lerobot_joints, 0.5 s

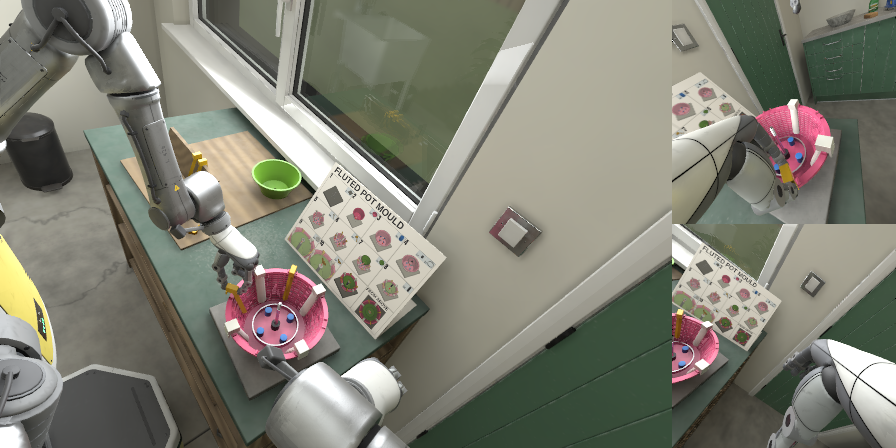R joints 59 124 -51 113 -69 56 -167, 449 -462 333, 0 0 -100, 100 0 0, 104, tips 9 -10 133, 25 112 135, 6 113 135, -11 113 131. L joints 143 17 -135 128 149 22 19, 460 -93 146, -20 -16 -97, -64 77 1, 10, tips 16 -32 134, 16 -68 135, 7 -48 68, -11 -47 60. Torso joints 651. Base. Camera 237 -513 867, 55 46 -70, 77 -60 22
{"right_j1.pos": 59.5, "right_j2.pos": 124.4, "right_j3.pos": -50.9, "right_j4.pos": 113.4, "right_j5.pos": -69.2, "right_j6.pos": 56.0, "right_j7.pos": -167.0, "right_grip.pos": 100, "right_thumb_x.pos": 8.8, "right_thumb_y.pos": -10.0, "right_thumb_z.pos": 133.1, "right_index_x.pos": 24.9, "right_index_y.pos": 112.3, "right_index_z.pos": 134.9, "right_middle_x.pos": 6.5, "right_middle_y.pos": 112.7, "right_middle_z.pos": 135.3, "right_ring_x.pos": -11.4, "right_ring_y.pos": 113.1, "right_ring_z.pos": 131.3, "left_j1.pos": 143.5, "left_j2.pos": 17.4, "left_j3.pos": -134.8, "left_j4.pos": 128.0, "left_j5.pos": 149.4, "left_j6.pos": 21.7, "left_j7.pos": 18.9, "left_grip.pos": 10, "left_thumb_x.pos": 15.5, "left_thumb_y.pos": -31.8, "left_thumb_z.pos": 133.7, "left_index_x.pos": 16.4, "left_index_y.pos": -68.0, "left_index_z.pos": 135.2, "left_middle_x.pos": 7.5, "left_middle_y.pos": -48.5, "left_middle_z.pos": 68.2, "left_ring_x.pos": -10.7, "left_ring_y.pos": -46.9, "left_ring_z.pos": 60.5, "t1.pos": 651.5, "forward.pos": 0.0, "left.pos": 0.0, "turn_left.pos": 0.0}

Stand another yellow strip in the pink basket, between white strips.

{"right_j1.pos": 59.5, "right_j2.pos": 124.5, "right_j3.pos": -51.0, "right_j4.pos": 113.4, "right_j5.pos": -69.1, "right_j6.pos": 55.9, "right_j7.pos": -167.1, "right_grip.pos": 100, "right_thumb_x.pos": 8.8, "right_thumb_y.pos": -9.9, "right_thumb_z.pos": 133.1, "right_index_x.pos": 24.9, "right_index_y.pos": 112.2, "right_index_z.pos": 134.9, "right_middle_x.pos": 6.5, "right_middle_y.pos": 112.7, "right_middle_z.pos": 135.4, "right_ring_x.pos": -11.4, "right_ring_y.pos": 113.0, "right_ring_z.pos": 131.4, "left_j1.pos": 139.9, "left_j2.pos": 18.0, "left_j3.pos": -135.7, "left_j4.pos": 128.9, "left_j5.pos": 148.3, "left_j6.pos": 27.3, "left_j7.pos": 16.2, "left_grip.pos": 0, "left_thumb_x.pos": 19.3, "left_thumb_y.pos": -67.6, "left_thumb_z.pos": 117.9, "left_index_x.pos": 23.3, "left_index_y.pos": -33.5, "left_index_z.pos": 118.3, "left_middle_x.pos": 7.4, "left_middle_y.pos": -48.6, "left_middle_z.pos": 68.3, "left_ring_x.pos": -10.6, "left_ring_y.pos": -46.5, "left_ring_z.pos": 60.4, "t1.pos": 651.5, "forward.pos": 0.0, "left.pos": 0.0, "turn_left.pos": 0.0}
